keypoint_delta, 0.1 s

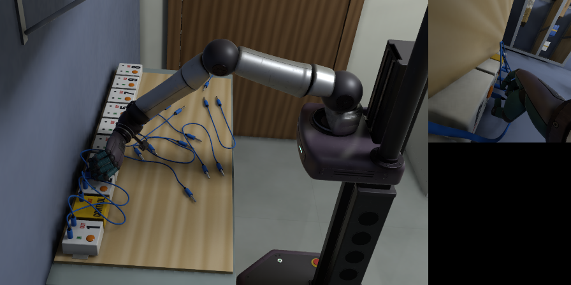R -281 1032 1152, -83 41 -37, 40 -3 -92, 13, tips 18 28 107, 17 68 108, 7 43 74, -10 40 66, -22 39 58. Base. Camera 1111, 5 61 79, 100 -7 0

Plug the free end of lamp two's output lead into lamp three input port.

R541467496508525526498525532t500500500i501497500m500500500r500500500l501499501 B500500500
